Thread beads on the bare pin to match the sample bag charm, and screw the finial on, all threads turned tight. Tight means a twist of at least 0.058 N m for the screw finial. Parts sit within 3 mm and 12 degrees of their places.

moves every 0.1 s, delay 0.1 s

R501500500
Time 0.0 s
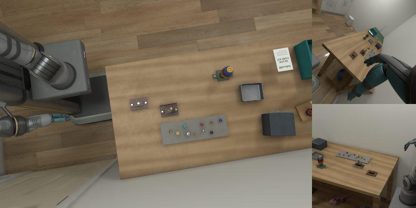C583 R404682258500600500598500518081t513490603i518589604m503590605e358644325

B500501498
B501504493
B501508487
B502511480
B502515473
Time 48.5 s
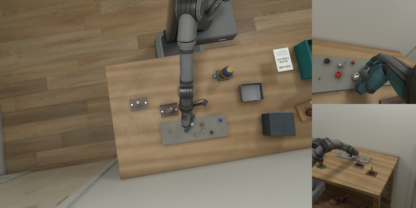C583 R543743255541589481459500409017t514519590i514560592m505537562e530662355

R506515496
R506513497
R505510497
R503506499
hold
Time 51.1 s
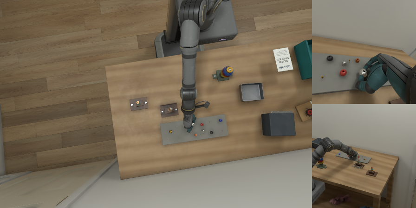C583 R546747253541589481459500409009t515524591i515553592m505537554e532663352

R488451505501503499500
R479448508501503499500e492484526
R471449511501503499500e489487528
R463455515501503499500e487490528
R457462518501503499500e487493526
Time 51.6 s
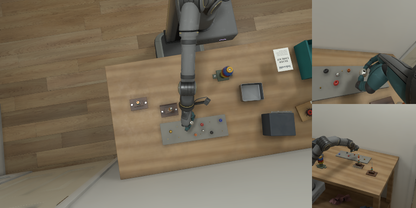C583 R540726256542589481456501410009t515524591i515553592m505538552e531656362

R452469519501503500500e485496524
R448477520502503500500
R445483521502503499500
R444488522501503499500
R443493523501503499500
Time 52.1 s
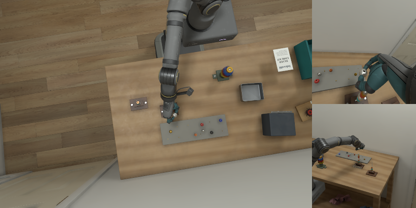C583 R518713265541589481451504413009t515524591i515553592m505538552e524654373

R443497523501503499500
R443502523502503499500
R444505523502503500500
R446508522501503500500
R450510520501503500500
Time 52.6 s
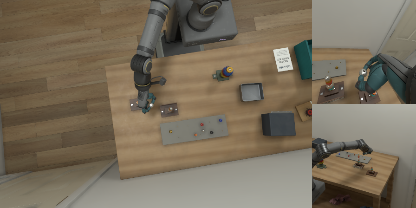C583 R492712275542589480447506415009t515524591i515553592m505538552e516659379

R459512516501503500500
R472512511501502500500
R484509506
hold
hold
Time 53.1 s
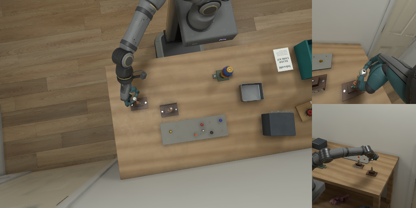C583 R476717282541589480444507417009t515524591i515553592m505538552e510664380

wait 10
R500499499
hold
hold
hold
R503501497
R506502495
R507503494
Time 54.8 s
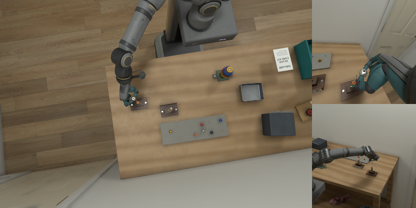C583 R475717282541589480444507417009t515524591i515553592m505538552e510664380

R507504495
R505505496
R503505498
R502505499
R501505500
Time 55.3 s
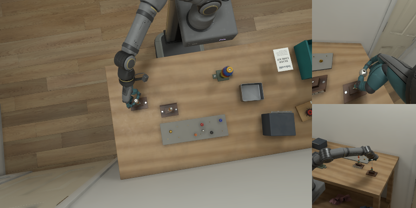C583 R478719280541589480444507417009t515524591i515553592m505538552e510664379

R500506500
R500507500
R500511499
R501517499
R501525499e492511501
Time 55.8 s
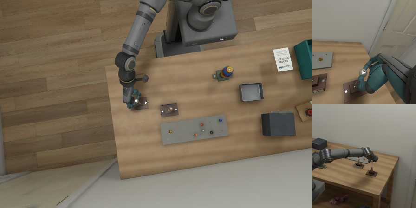C583 R478722280541589480444507417009t515524591i515553592m505538552e510665379

R501530500
R500528500
R500521500t500504498i500495498
R500512499t500502499i500498499
Rt500499500i500501500
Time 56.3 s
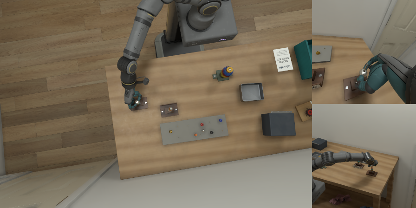C583 R478733280541589480444507417009t515524591i515553592m505538552e506670379

Rt500498500
Rt500497500i501502500
Rt500497500i500502499
Rt499495500i499506500m500500502
R501500500t499497500i499505500m500499505
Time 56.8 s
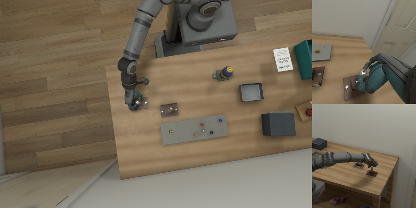C583 R478735280541589480444507417013t515521591i515555592m505538552e506670379

Rt499499500
Rm500500505
Rm500500505
hold
Rm500499503
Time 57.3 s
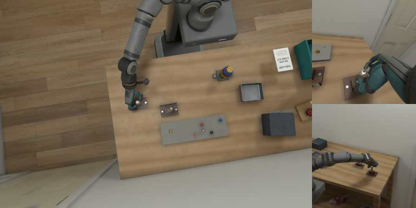C583 R478735280541589480444507417018t514518591i514560592m505537559e506670379

hold
Rm500500501
hold
R500498500
R500490499
R500480499
R501467499
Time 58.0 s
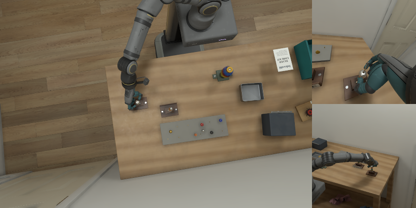C583 R478733280541589480444507417018t514518591i514560592m505537562e506670379

R502460499t501503500i500497500
R505461497500499500500t501502499i500498499
R511468493t500504498i500496498m500500498
R523475485499497500500t500501500i500499500m500500501
R535479477499496500500t500501500i500498500m500499500
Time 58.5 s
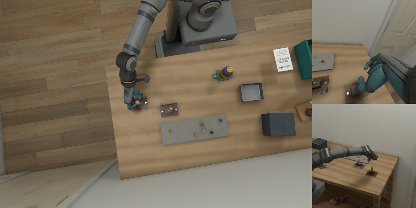C583 R480717278541589480445507417013t514521590i514557591m505537561e510664379

R545484471499495500500i500499501m500500501
R550489469499495501500i500499500
R552494468499495501500t500503499i500496499m500500499
R553499468499495501500t500501500i499500500m500500501
R553505468499495500500i500501500
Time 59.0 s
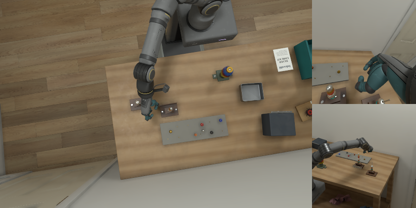C583 R501712265542589482451505413010t514523590i515555591m505536562e517661372

R552510469498496500500t500499501m500500501
R552515470498496500500
R551520471498495501500e510508476
R549525473499495501500
R546531475499495501500
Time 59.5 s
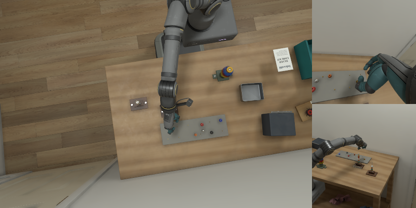C583 R524718252542589483458503409011t514523590i514557591m505536563e523661362

R544536478499495501500
R540540481498495500500
R535542484498496500500
R529541487499496500500
R521533491499497501500
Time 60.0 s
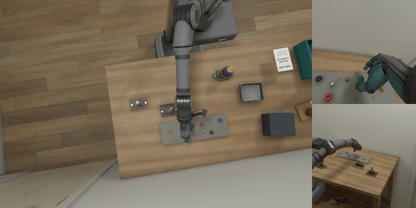C583 R542735243543589485465501406011t514523591i514557591m505536563e527668351

R513523495
R506512498499499500500
hold
hold
R500499500
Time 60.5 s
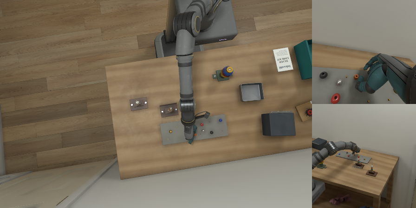C583 R547743241543589485467500406011t514523591i514557591m505536563e529673346

hold
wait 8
R502504500
R504509499
R506514498
R507515498
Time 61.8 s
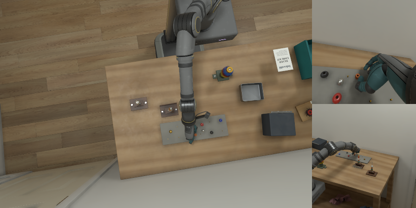C583 R548745241543589485467500405011t514523591i514557591m505536563e529673346

R507514498
R506511498
hold
R501503500
hold
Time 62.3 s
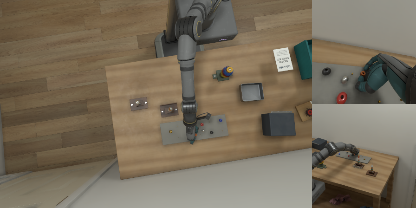C583 R550750240543589485467500406011t514523591i514557591m505536563e531676343

hold
hold
Rt500505500i500495500
hold
hold
Ri500495500
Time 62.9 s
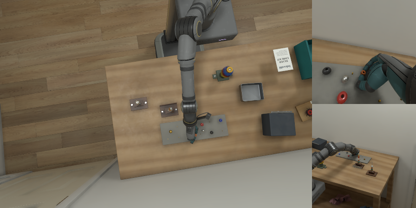C583 R550750240543589485467500406006t514526591i515553591m505536563e531676343

Ri500495500
Rt500497500i500499500
Rt500500499i500499499m500500499
Rt501503498i501497498m500500497
Rt501505497i501495497
